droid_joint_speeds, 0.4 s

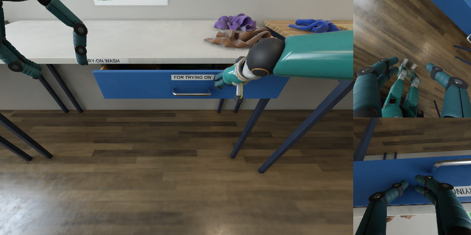R joints 56 37 -66 73 20 -47 -21, 646 -182 755, 71 1 -71, -1 100 0, 13, tips 0 -16 145, 12 14 147, -12 13 146. L joints 88 66 -83 108 -87 78 2, 437 215 931, 0 1 -100, 52 -85 0, 58, tips 0 38 145, 12 -37 147, -12 -37 146. Torso joints 485. Base. Head 0 46. Camera 188 0 1043, 70 0 -72, 0 -100 0

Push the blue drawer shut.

[0.10, -0.11, -0.01, -0.30, 0.12, 0.14, -0.13, 0.83, 0.000, 0.000, 0.000, 0.000, 0.000, 0.000, 0.000, 0.006, 0.000, 0.00, 0.00, 0.00, 0.00, 0.00, 0.00, 0.00, 0.55, 0.000, 0.000, 0.000, 0.000, 0.000, 0.000, 0.000, 0.000, 0.000, 0.000, 0.000, 0.000, 0.000, 0.00, 0.00]
